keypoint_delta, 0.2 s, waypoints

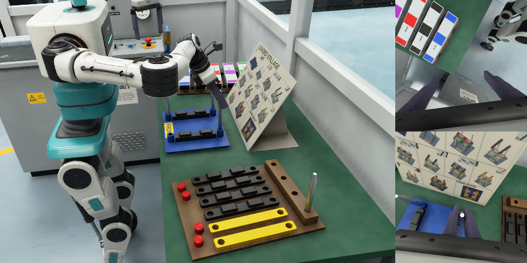R 70 566 1052, 44 89 13, 28 0 -96, 15. L -257 466 1617, 0 100 0, -74 0 -68, 128. Base. Camera 1539, -2 55 84, 100 4 0

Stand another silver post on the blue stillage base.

R500506500504500486496500514 L500500500 B500500500
